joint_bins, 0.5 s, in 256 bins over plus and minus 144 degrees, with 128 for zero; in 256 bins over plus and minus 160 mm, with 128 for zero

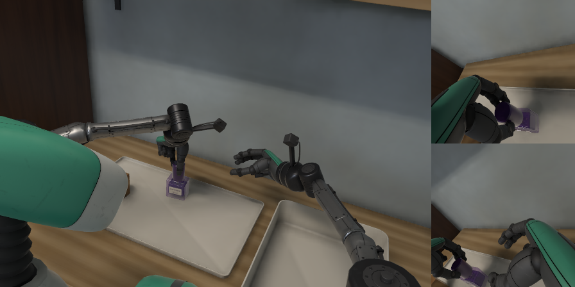R joints -57 113 74 85 156 -34 7, 679 -226 142, 3 91 -41, 100 -3 0, 50, tips 15 15 124, 23 79 126, 7 79 126, -10 40 66, -22 39 60. L joints 123 -1 -92 60 64 -91 87, 675 -62 105, 2 -2 -100, -90 -44 -1, 27, tips 15 -26 124, 24 -69 126, 6 -67 124, -10 -43 56, -22 -42 51. Torso joints 93. Base. Camera -111 -278 638, 87 13 -48, 19 -98 9

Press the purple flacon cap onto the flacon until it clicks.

128 128 128 128 128 128 128 133 128 128 128 128 128 128 128 128 128 128 128 128 128 128 128 128 128 126 128 129 129 129 30 128 127 128 128 128 128 128 129 128 128 128 128 128 128 128 128 128 128 128
